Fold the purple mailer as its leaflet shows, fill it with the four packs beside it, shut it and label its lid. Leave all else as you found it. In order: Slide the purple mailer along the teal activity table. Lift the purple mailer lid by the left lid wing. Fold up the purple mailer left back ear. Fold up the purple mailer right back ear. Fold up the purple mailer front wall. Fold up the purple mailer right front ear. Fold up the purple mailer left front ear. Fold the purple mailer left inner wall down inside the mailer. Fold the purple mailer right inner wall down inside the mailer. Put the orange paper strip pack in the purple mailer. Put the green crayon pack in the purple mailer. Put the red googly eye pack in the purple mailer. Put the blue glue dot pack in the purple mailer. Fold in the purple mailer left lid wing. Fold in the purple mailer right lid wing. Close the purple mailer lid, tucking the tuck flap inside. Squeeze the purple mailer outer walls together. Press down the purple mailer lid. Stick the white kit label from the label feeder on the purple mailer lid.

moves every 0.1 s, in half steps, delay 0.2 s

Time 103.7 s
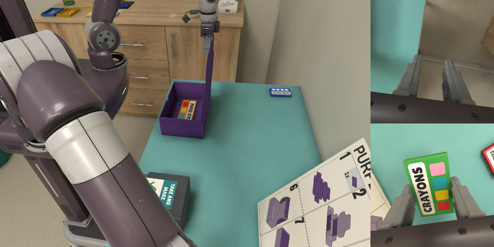C541 R495627272504600496403504523054e452535318 L517620501500600500516500599034e469518478

R476494629506498505500
R475496630506498505500
R476496631
R476498631502498501500
R476500629
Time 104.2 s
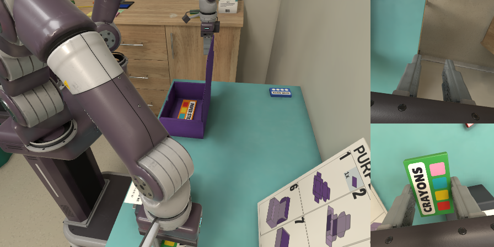C541 R490622302501600499403501522054e447520336 L517621501500600500516500599034e469518478

R475498627503498500500
R477498627
R477498627504498501500
R479498628
R484500628503496500500
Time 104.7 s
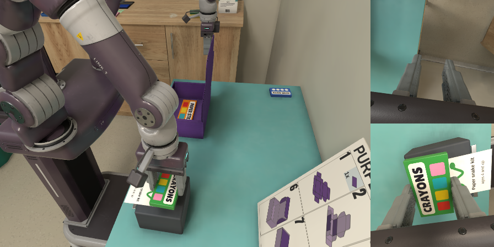C541 R484622336501600499402501521054e441512353 L517621501500600500516500599034e469518478

R493500627
R504498629
R513498628
R519500628504498501500
R520500626
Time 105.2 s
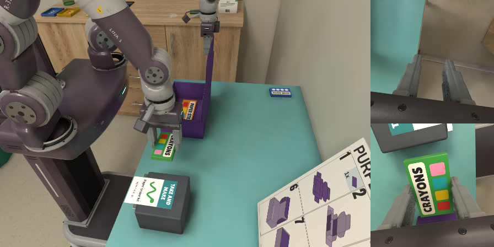C541 R482622369501600499402501519054e438510367 L517621501500600500516500599034e469518478

R521500627503498500500
R523500629
R523502626
R524502627
R524502627
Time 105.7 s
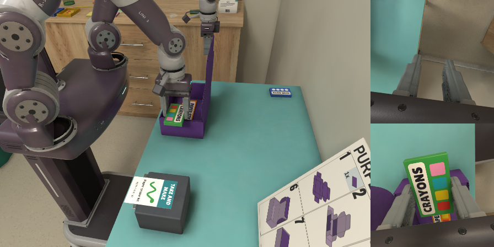C541 R488622403500600498402500518054e444515383 L517621501500600500516500599034e469518478

R521502619
R512502576
R503502528
hold
R498498499
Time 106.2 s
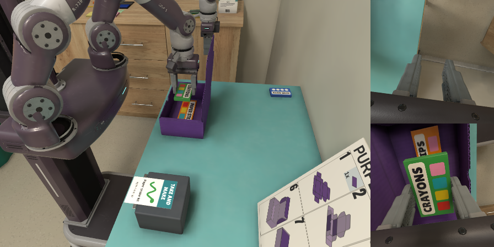C541 R493623432500600499402500518054e450523398 L517621501500600500516500599034e469518478

R500502500
R500534500
R498568499
R497586497
R497582497
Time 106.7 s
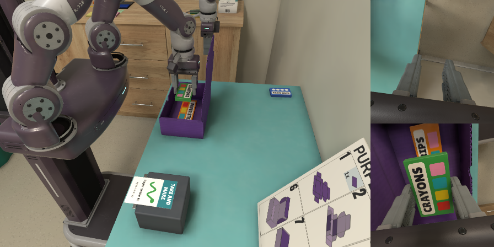C541 R494626432500600500402500518054e451525399 L517621501500600500516500599034e469518478

R497564497
R497542500501500498515
R497520500
R498506499
hold
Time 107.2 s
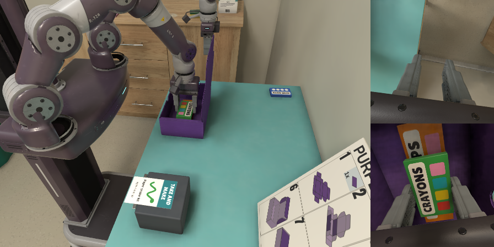C541 R494645432500600500402500518054e457535404 L517621501500600500516500599034e469518478

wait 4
R497498497
hold
hold
hold
R498448499
R498398493500500500507
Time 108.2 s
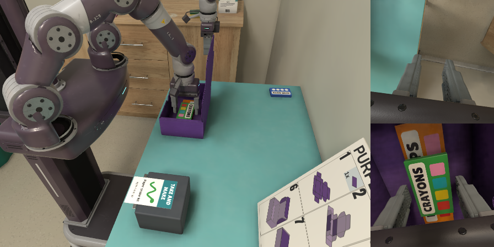C541 R494645432500600500402500518069e457535404 L517621501500600500516500599034e469518478

R492380472500498500500
R482398446499496502500
R475436414499494502500
R469472391499492502500
R465492377499490502500
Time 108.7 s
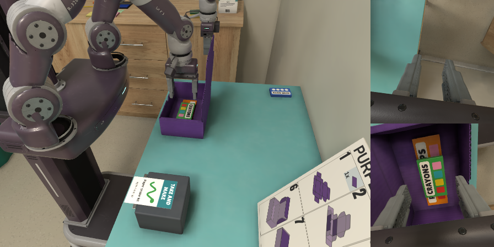C541 R492623425501600500401501516076e449522395 L517621501500600500516500599034e469518478

R463498376499490502500
R463500376499492502500e477470444 Le500502500
R463502376497492500500
R463502376497490500500
R463502376497490500500
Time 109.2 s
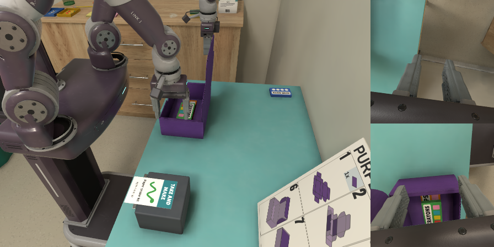C541 R484621393500600501400500508076e441512379 L517621501500600500516500599034e469518478

R465500374497490500500
R465500374497492500500
R469502375497492500500
R472502375497490500500
R473500373497490500500
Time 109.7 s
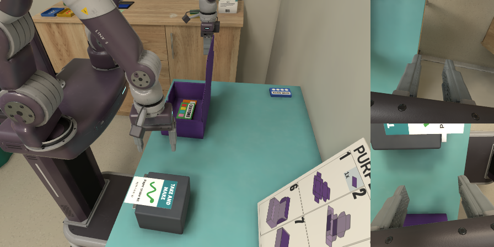C541 R475622361500600502400500500076e434508365 L517621501500600500516500599034e469518478

R473500373496492502500
R473502373496492502500
R474502372494490501500
R476500373496490499500
R476500373497492500500
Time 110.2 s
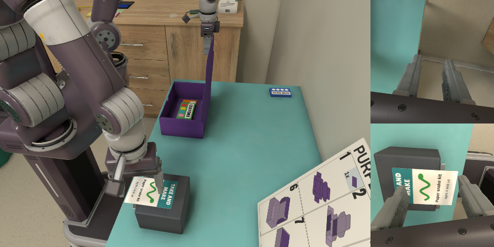C541 R469623328500600502400500492076e433509351 L517621501500600500516500599034e469518478

R473502373497492500500
R474502372496490502500
R474502372496490502500
R475508380497490500500
R480544408497490500500
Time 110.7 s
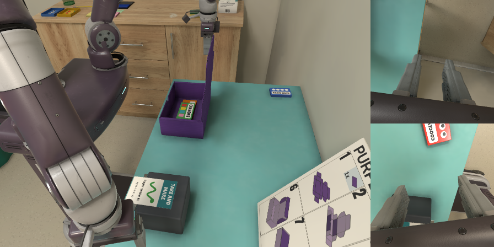C541 R463623296500600501401500483076e433515334 L517621501500600500516500599034e469518478

R488576443497492500500
R493560474497494500500
hold
R497500500
hold
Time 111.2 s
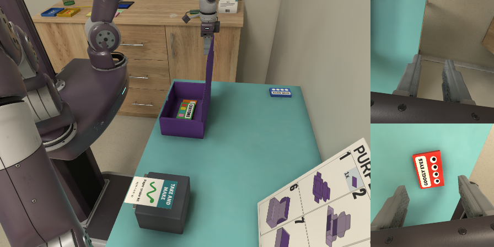C541 R460635278500600501403500476076e436526319 L517620500500600500516500599034e469518478

hold
hold
hold
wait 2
R504538498500502500500e510532488 Le494508498
R509574495500504500500
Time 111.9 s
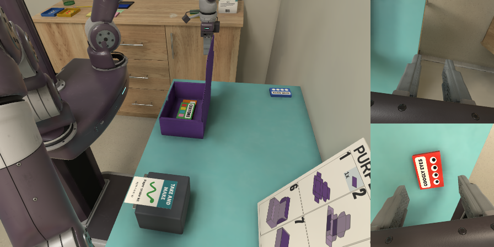C541 R460635279500600500403500476076e436526319 L517620501500600500516500599034e469518478

R508576496
R504550498
R499526502
hold
hold
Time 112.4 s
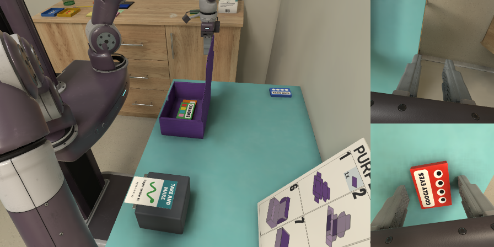C541 R462649278500600501402500478076e439536313 L517620500500600500516500599034e468519478

R499498502498500499470
hold
R500498500500500500500
hold
hold
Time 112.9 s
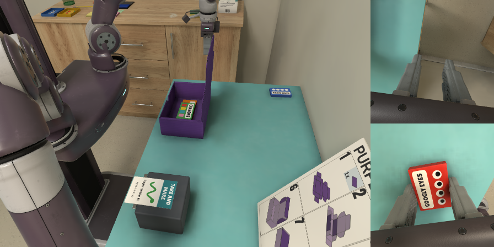C541 R462649278500600500402500478049e440536313 L517620500500600500516500599034e468519478

hold
R497450500500504500500
R497400503500508500500
R502378517500510500500
R505390538500512500500
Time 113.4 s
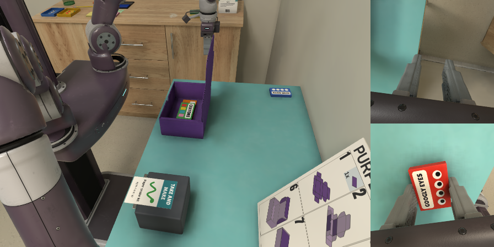C541 R462643277500600500402500480049e439534314 L517620500500600500516500599034e468519478

R512422570500512500500
R517454598502510501500
R519480615502510501500
R519492620503510500500
R520498623503510500500
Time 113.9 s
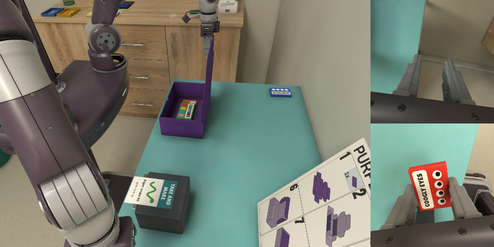C541 R465622294500600499401500489049e434518332 L517621501500600500516500599034e468519478

R518498622503510500500
R518498622503510500500
R518498622503510500500
R519498620503508500500
R519500620503508500500
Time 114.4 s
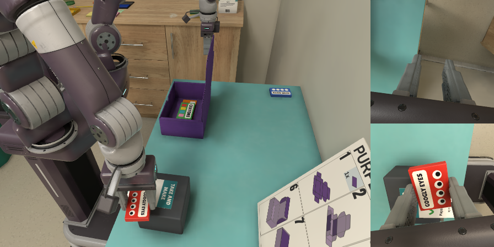C541 R470622326500600499400500498049e433512349 L517621501500600500516500599034e468519478

R519500620503510500500
R521500622504510498500
R524498621504510498500
R526498618504510498500
R529498618504510498500
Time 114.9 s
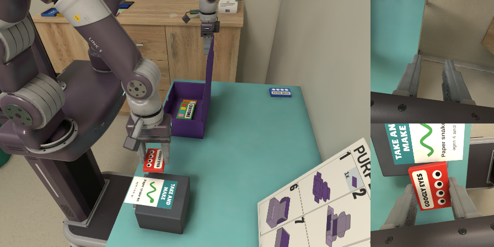C541 R476622357500600498400500507049e433510362 L517621501500600500516500599034e468519478

R531500619503510500500
R531500619503508500500
R531500619504508498500
R529500618506506499500
R526500618504504501500
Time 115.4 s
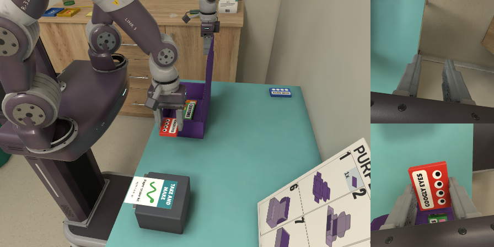C541 R484622388500600498401500515049e439513374 L517621501500600500516500599034e468519478

R525502620503502500500
R524502621
R522504620
R522504614
R513502571
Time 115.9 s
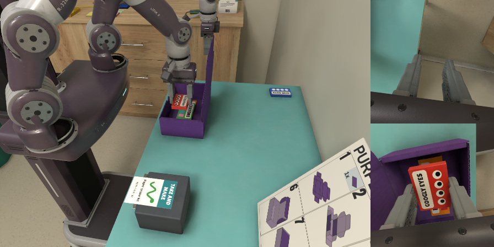C541 R491623420500600499402500518049e446519389 L517621501500600500516500599034e468519478

R504500527
hold
hold
hold
hold
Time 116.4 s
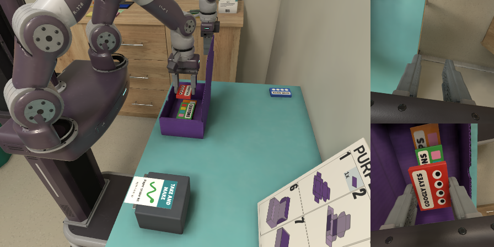C541 R494623432500600500402500517049e450524398 L517621501500600500516500599034e468519478

R497530500
R498562499
R498576499
R498570499
R497554497
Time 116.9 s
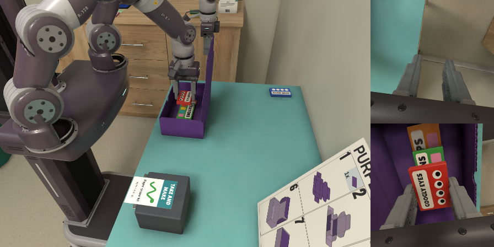C541 R494632432500600500402500517049e452528399 L517621501500600500516500599034e468519478

R498536499501500498515
R498518499
hold
hold
hold
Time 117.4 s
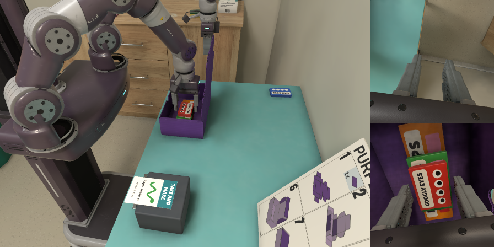C541 R494643432500600500402500517064e456534403 L517621501500600500516500599034e468519478

hold
hold
hold
R497498497
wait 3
R498456499 L538502485498500490540
R497416497 L578506472497502482540
R496400486 L598510464496502476521
R492410470498502499500 L597510461498502475500
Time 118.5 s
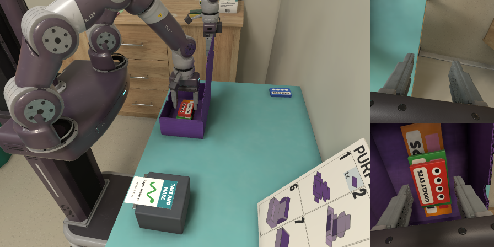C541 R494637432500600500402500517064e455533402 L522621499504600499516500599070e469520478

R485432443499506494500 L594510459498502475500
R477454421499508492500 L592510455496502476500
R473474407498510490500 L590512448497500479500
R474484403496510489500 L589512444497498482500
R474486400496508489500 L584514440497496485500
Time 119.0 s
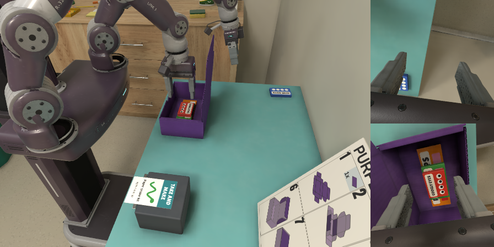C541 R490619419505600500403505522064e444518390 L547625489523597496517500598076e479527475

R473486402498508490500 L584516437497496485500
R473488402498510490500 L581518435497496485500
R473488402498510490500 L579518436497496485500
R472486399496510489500 L583522439497496485500
R476488407496508489500 L577524445499496486500
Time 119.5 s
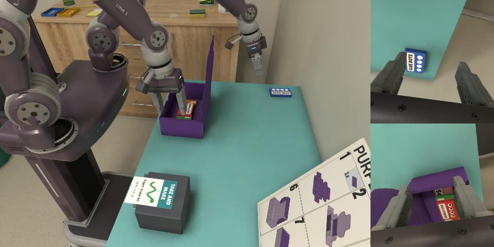C541 R484616394515599499406515530064e432510377 L569630473534594495514500599076e490538468

R483492442 L548516464499498489500
R492496478 L517506486
hold
hold
hold
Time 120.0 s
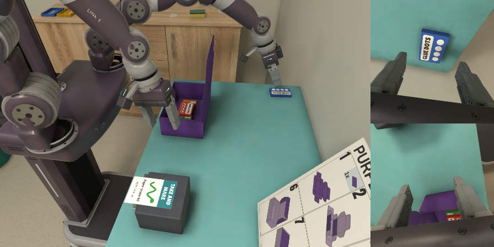C541 R481614379521598497408520534064e422507369 L582634464542591495512500599076e497549463

hold
L498496499
L500496497
hold
hold
hold
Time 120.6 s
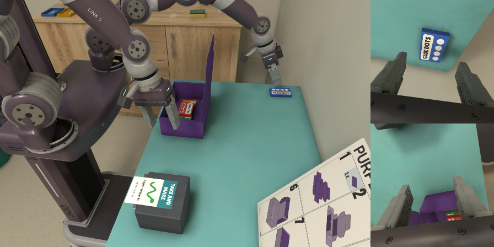C541 R481614379520598496408520534064e422507369 L583634464542591495512500599076e497549463

L521534497
L542570493
L540578492
L525556495
R496498499 L509528495
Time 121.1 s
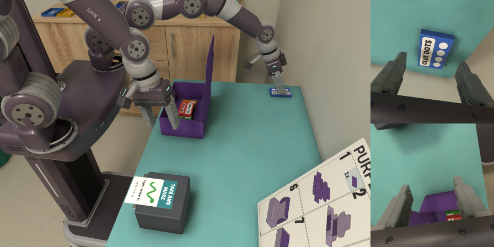C541 R481614378520598496408520534064e422507369 L588643463541591495512500599076e501558462

hold
hold
L497498500500500500470
hold
hold
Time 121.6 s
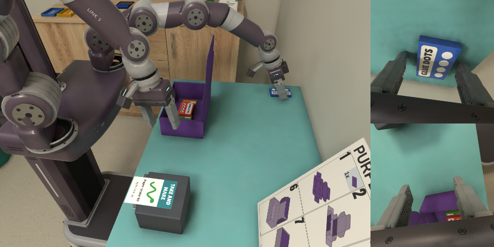C541 R480614378520598496408520534064e422507369 L590649462542591495512500599076e503567462

hold
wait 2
L484452507
L465408517
L439398532500502500500
L420424545500506500500
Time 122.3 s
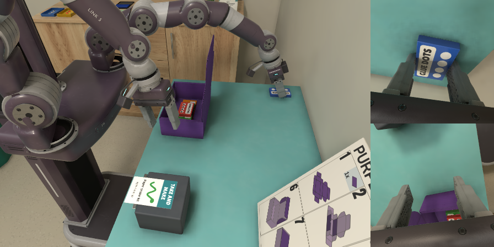C541 R481615378520598496408520534064e422507369 L590646463542591495512500599049e502564462

L410448558500510503500
L405462567500512503500
L402470567500512503500
L398472566500512503500
L394476558500512503500
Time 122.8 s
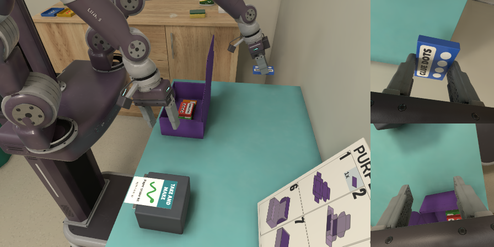C541 R481614378520598496408520534064e422507369 L570628475543590492518500598049e488537469

L390480551500512503500
L386484543500512503500
L382490535500512500500
L379494524500512500500
L379496514500516503500
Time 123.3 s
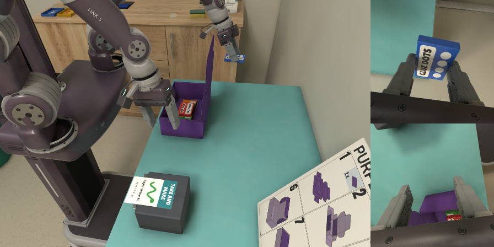C541 R481614379520598496408520534064e423507369 L543622490541590488528500596049e471524477

L391496493500528503500
L408498473500544503500e459482497
L427498457500560503500e477488496
L441500446500570503500e488494495
L450500435499574502500e498498490
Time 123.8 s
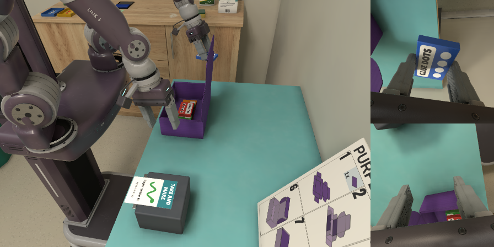C541 R480614379520598496408520534064e423507369 L515621491538590480549499587049e454518477

L454498427499576502500e502498486
L458498423500576500500e507500482
L464500418500574500500e511500478
L467502405499560502500e507498470
L469502391499546502500e501494459
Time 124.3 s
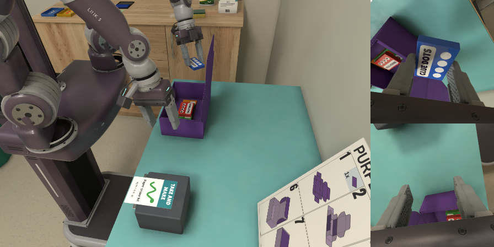C541 R480614379520598496408520534064e423507369 L502621474517591462592500540049e453516474

L472502380497538500500e499496455
L478502377497536500500e504498454
L480502377497536500500e507502454
L481502385497534500500e510504454
L486502426497522500500e507504470
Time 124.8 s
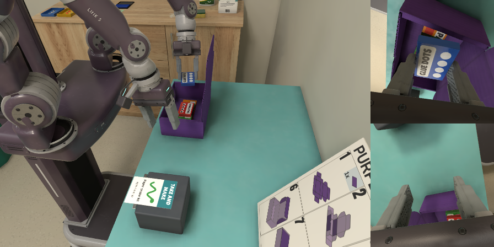C541 R480614378520598496408520534064e423507369 L496622447499591459600500498049e454516463

Le503500490
hold
hold
hold
hold
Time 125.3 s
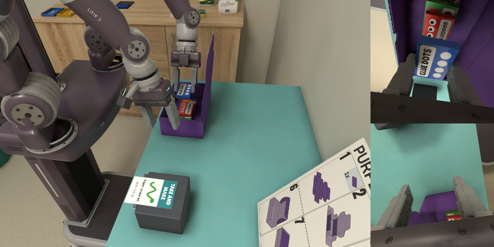C541 R481614378520598496408520534064e423507369 L493623431492591459598500482049e455516457

L501540496
L502580494
L501582496
L500558500500498497515
L499530502
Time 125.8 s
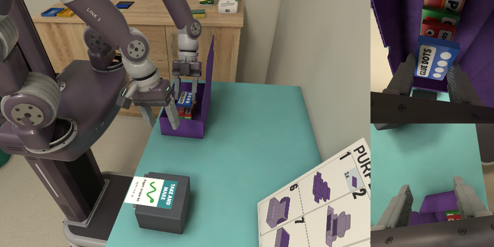C541 R480614378520598496408521534064e423507369 L494633430491590458598501482049e461521456

hold
L498498499501500498500
L498498499
hold
hold
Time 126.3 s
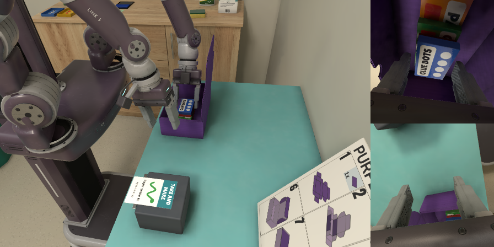C541 R480614378520598496408520534064e423507369 L494639430492591459598500482064e466526456

hold
L499454507
L502414517500498500500
L503412531501480506500
L502436541501460511500
L505460551502442517500
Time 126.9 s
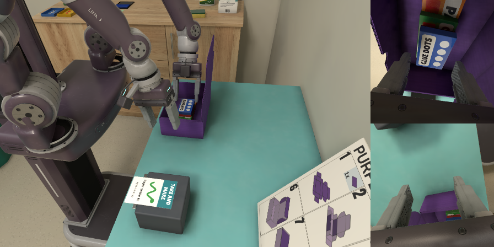C541 R481614378520598496408520534064e423507369 L494630432493591458599500483064e460520457

L505478556503428521500
L505486559502422523500
L504488561502420523500
L504490561505422522500
L505490556503426521500
